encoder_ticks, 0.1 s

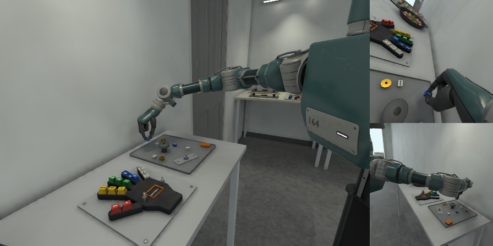R joints 69 72 -79 72 117 -48 -50, 581 -433 82, 6 4 -100, 82 57 7, 2, tips 15 34 124, 16 58 126, 6 44 67, -9 40 59, -21 40 53. Torso joints 722. Base. Camera 385 355 407, 2 -95 -31, -100 -1 -3
2836,2870,1145,2864,3384,1500,1477,2,15,34,124,16,58,126,6,44,67,-9,40,59,-21,40,53,722,0,0,2048

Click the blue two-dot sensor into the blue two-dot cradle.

2865,2843,1115,2942,3347,1513,1526,0,16,45,121,17,48,122,6,44,65,-10,41,57,-21,40,52,719,0,0,2048
